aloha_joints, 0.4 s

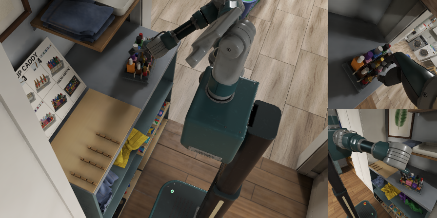R joints 65 79 -101 117 27 -74 115, 423 -406 116, 2 -4 -100, 57 -82 4, 14, tips 15 33 125, 24 62 125, 7 63 125, -10 43 56, -22 42 51. Torso joints 868. Base. Camera 42 571 1321, 15 -52 -84, -93 -36 6
[1.134, 1.381, -1.762, 2.039, 0.467, -1.296, 2.015, 0.15, 0.015, 0.033, 0.125, 0.024, 0.062, 0.125, 0.007, 0.063, 0.125, -0.010, 0.043, 0.056, -0.022, 0.042, 0.051, 0.868, 0.000, 0.000, 0.000]

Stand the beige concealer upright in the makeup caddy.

[1.146, 1.647, -1.725, 2.181, 0.488, -1.220, 1.885, 0.18, 0.015, 0.031, 0.125, 0.024, 0.062, 0.125, 0.007, 0.063, 0.125, -0.010, 0.041, 0.064, -0.022, 0.041, 0.056, 0.868, 0.000, 0.000, 0.000]
